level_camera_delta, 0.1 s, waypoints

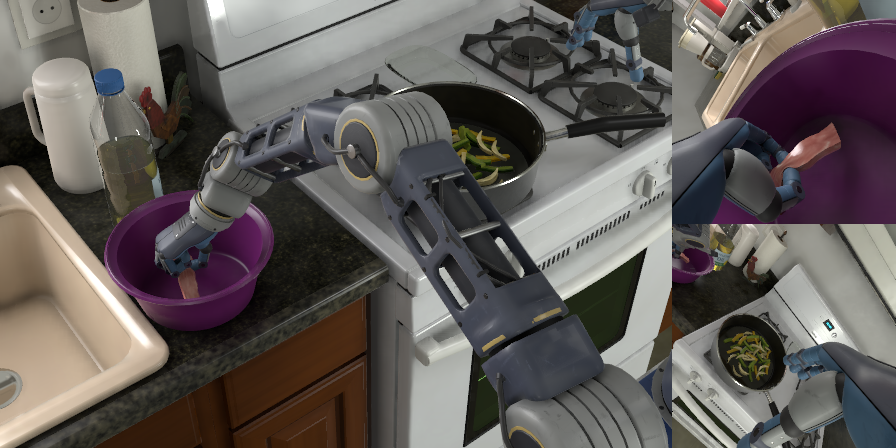R 318 634 1024, 0 100 0, -59 0 80, 81, tips 13 -10 103, 18 89 104, 3 90 105, -11 90 102. L -252 972 1002, 0 100 0, 97 0 26, 0, tips 14 -28 90, 16 -44 91, 6 -38 53, -9 -36 47. Camera 1932, -2 66 75, 100 3 0

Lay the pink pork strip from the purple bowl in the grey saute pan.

R500500500 L514403508500501500499t501494498i501506497m500500500r500501501
